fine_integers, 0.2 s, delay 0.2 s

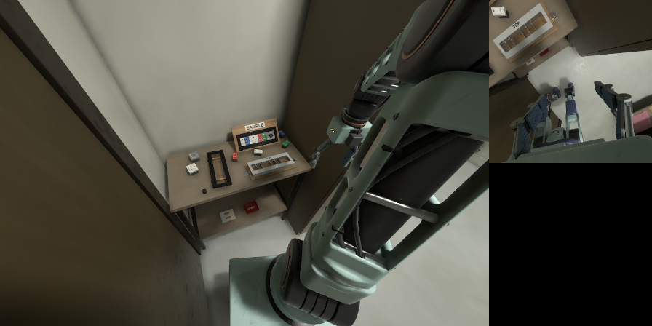R 378 -210 270, -1 0 -100, -1 -100 0, 108. Base. Camera -2 130 725, 66 -4 -75, -7 -100 0
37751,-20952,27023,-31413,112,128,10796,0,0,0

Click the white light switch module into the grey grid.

41507,-13498,26362,-31411,1011,132,6804,1,0,0
